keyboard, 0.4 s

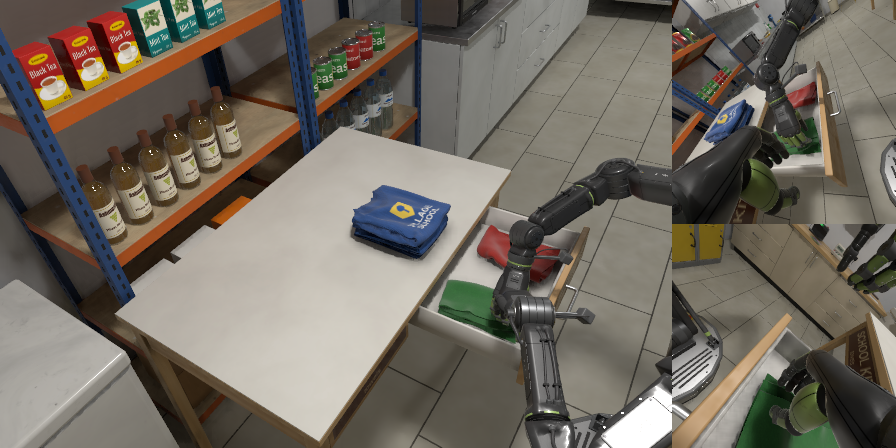R 364 1107 901, 6 99 8, -49 10 -87, 28, tips 15 25 125, 21 68 125, 4 68 125, -12 69 122, -28 71 109. L 315 959 745, 0 100 9, -11 9 -99, 40, tips 14 -20 125, 21 -75 125, 4 -74 125, -13 -75 122, -28 -77 110. Base. Camera 1872, -6 64 77, 100 10 0

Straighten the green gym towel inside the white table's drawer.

R> f4 w1 q1
